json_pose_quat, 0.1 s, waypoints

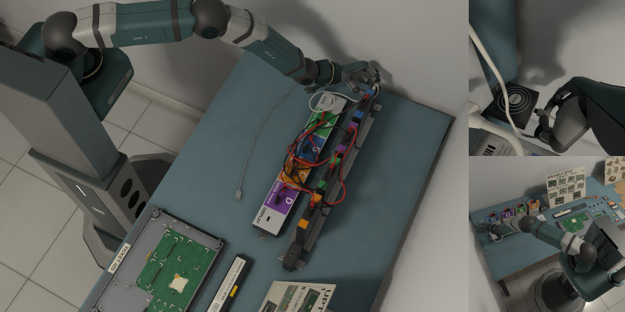R 458 -686 89, -11 -88 -46, 98 -16 7, 1, tips 19 35 107, 19 57 108, 7 45 65. Base. Camera -464 -792 1431, 37 26 -89, 45 -89 -7
{"arm": {"position": [0.458, -0.686, 0.089], "rotation": [0.359, 0.663, 0.538, -0.377], "gripper": 0.001, "thumb": [0.019, 0.035, 0.107], "index": [0.019, 0.057, 0.108], "middle": [0.007, 0.045, 0.065]}, "base": [0.000, 0.000, 0.000]}

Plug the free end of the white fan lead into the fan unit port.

{"arm": {"position": [0.459, -0.685, 0.089], "rotation": [0.333, 0.648, 0.562, -0.391], "gripper": 0.000, "thumb": [0.019, 0.038, 0.106], "index": [0.019, 0.052, 0.106]}}
